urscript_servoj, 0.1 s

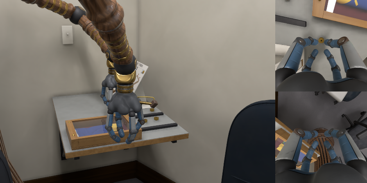R joints 70 89 -133 120 64 -54 -127, 464 -391 124, 0 0 -100, -100 -10 0, 38, tips 0 -29 179, 28 0 179, 0 29 179, -29 0 179. L joints 35 73 -121 101 64 -65 132, 572 109 74, 0 0 -100, -57 -82 0, 38, tips 0 29 179, 29 0 179, 0 -29 179, -29 0 179. Torso joints 505. Base. Camera 154 -1293 587, 35 89 -29, 93 -37 1
servoj([1.2232, 1.5477, -2.3244, 2.0944, 1.1091, -0.9469, -2.2085]) # right
rq_move(205) # right
set_thumb([0.000, -0.029, 0.179]) # right
set_index([0.028, 0.000, 0.179]) # right
set_middle([0.000, 0.029, 0.179]) # right
set_ring([-0.029, 0.000, 0.179]) # right
servoj([0.6174, 1.2740, -2.1155, 1.7667, 1.1251, -1.1259, 2.2992]) # left
rq_move(206) # left
set_thumb([0.000, 0.029, 0.179]) # left
set_index([0.029, 0.000, 0.179]) # left
set_middle([0.000, -0.029, 0.179]) # left
set_ring([-0.029, 0.000, 0.179]) # left
set_torso([0.505])
set_base([0.000, 0.000, 0.0000])

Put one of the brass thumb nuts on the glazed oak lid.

servoj([1.2229, 1.5480, -2.3240, 2.0938, 1.1102, -0.9468, -2.2094]) # right
set_index([0.029, 0.000, 0.179]) # right
servoj([0.6021, 1.2463, -2.1390, 1.7203, 1.1082, -1.0955, 2.2911]) # left
rq_move(205) # left
set_thumb([0.000, 0.029, 0.178]) # left
set_middle([0.000, -0.029, 0.178]) # left
set_base([0.000, 0.000, 0.0004])
